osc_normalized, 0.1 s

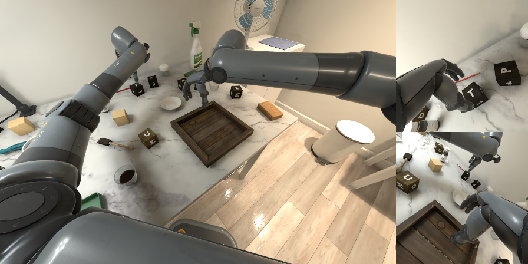R 547 119 124, -1 0 -100, 50 87 -1, 68, tips 17 5 124, 27 89 124, 6 89 125, -13 40 67. L 704 506 89, 0 0 -100, -46 -89 0, 67, tips 17 -5 124, 27 -89 125, 6 -89 124, -13 -40 67. Base. Head 13 50. Camera 126 17 441, 63 14 -76, 22 -98 0

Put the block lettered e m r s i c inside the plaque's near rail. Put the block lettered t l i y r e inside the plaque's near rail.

[0.149, -0.090, -0.002, 0.001, 0.006, -0.111, -0.42, 0.000, 0.000, 0.000, 0.000, 0.000, 0.000, 0.000, 0.000, 0.000, 0.000, 0.000, 0.000, 0.002, -0.001, -0.002, 0.000, 0.000, 0.000, -0.40, 0.000, 0.000, 0.000, 0.000, 0.000, 0.000, 0.000, 0.000, 0.000, 0.000, 0.000, 0.000, 0.000, 0.000, 0.000, 0.000, 0.000]
